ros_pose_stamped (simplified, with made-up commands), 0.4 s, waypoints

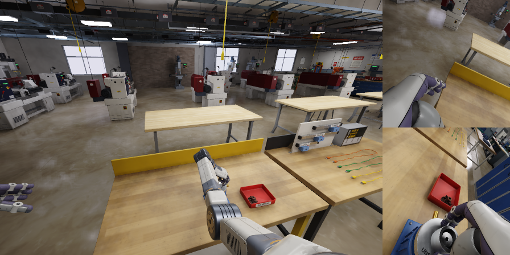R 567 -558 1008, 0 0 -100, -50 -87 0, 44, tips 14 16 125, 24 75 126, 6 75 126, -10 43 56, -22 42 51. L 613 143 1313, 9 -81 -58, -97 -20 14, 96, tips 15 12 123, 21 -106 124, 4 -106 125, -13 -107 122, -28 -104 102. Base. Camera 127 -53 1643, 75 -53 -40, -57 -82 0
right_pose: {position: {x: 0.5666, y: -0.5576, z: 1.0076}, orientation: {x: 0.967, y: -0.256, z: -0.002, w: 0.000}}
right_gripper: {position: 0.0443}
right_thumb: {thumb_x: 0.0143, thumb_y: 0.0157, thumb_z: 0.1245}
right_index: {index_x: 0.0238, index_y: 0.0752, index_z: 0.1255}
right_middle: {middle_x: 0.0065, middle_y: 0.0749, middle_z: 0.1256}
right_ring: {ring_x: -0.0098, ring_y: 0.0425, ring_z: 0.0558}
right_little: {little_x: -0.0219, little_y: 0.0418, little_z: 0.0510}
left_pose: {position: {x: 0.6127, y: 0.1435, z: 1.3133}, orientation: {x: 0.710, y: -0.537, z: 0.311, w: 0.333}}
left_gripper: {position: 0.0960}
left_thumb: {thumb_x: 0.0150, thumb_y: 0.0120, thumb_z: 0.1231}
left_index: {index_x: 0.0211, index_y: -0.1056, index_z: 0.1242}
left_middle: {middle_x: 0.0040, middle_y: -0.1062, middle_z: 0.1253}
left_ring: {ring_x: -0.0126, ring_y: -0.1069, ring_z: 0.1215}
left_little: {little_x: -0.0281, little_y: -0.1044, little_z: 0.1022}
base: {forward: 0.0000, left: 0.0000, turn_left: 0.000}

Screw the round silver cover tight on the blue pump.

right_pose: {position: {x: 0.5661, y: -0.5565, z: 1.0074}, orientation: {x: 0.990, y: 0.139, z: -0.002, w: -0.002}}
right_gripper: {position: 0.0472}
right_thumb: {thumb_x: 0.0153, thumb_y: 0.0158, thumb_z: 0.1245}
right_index: {index_x: 0.0238, index_y: 0.0788, index_z: 0.1256}
right_middle: {middle_x: 0.0061, middle_y: 0.0779, middle_z: 0.1257}
right_ring: {ring_x: -0.0097, ring_y: 0.0406, ring_z: 0.0650}
right_little: {little_x: -0.0209, little_y: 0.0396, little_z: 0.0586}
left_pose: {position: {x: 0.6120, y: 0.1437, z: 1.3137}, orientation: {x: 0.710, y: -0.537, z: 0.312, w: 0.332}}
base: {forward: 0.0001, left: 0.0000, turn_left: 0.000}
